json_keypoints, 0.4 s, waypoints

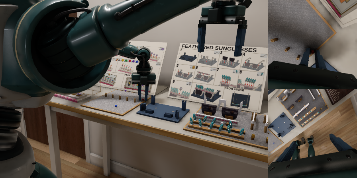R 489 -257 297, 0 0 -100, 0 -100 0, 110. L 554 159 22, 0 0 -100, 80 -60 0, 19. Base. Camera -120 -647 376, 58 76 -28, 79 -61 1
{"right": {"points": [489.3, -257.3, 416.8, 489.3, -192.3, 296.8, 489.3, -322.3, 296.8]}, "left": {"points": [554.3, 158.7, 141.8, 569.6, 147.1, 21.7, 538.3, 170.4, 21.8]}, "base": [0.0, 0.0, 0.000]}

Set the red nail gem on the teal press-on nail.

{"left": {"points": [554.2, 158.7, 140.7, 562.7, 152.2, 20.7, 545.3, 165.2, 20.7]}, "base": [0.0, 0.1, 0.000]}
